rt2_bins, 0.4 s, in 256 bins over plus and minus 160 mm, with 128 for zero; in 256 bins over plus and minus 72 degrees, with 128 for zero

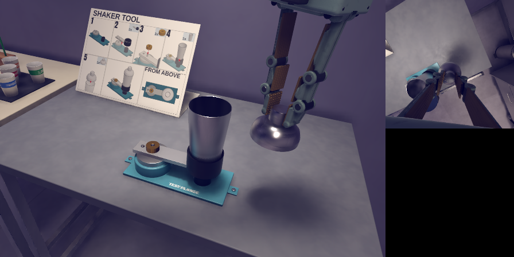R 468 -757 241, -2 3 -100, -56 -83 -1, 36. Camera 21 -746 467, 78 27 -56, 36 -93 5

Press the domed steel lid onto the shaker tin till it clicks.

0 131 182 169 130 129 128 216
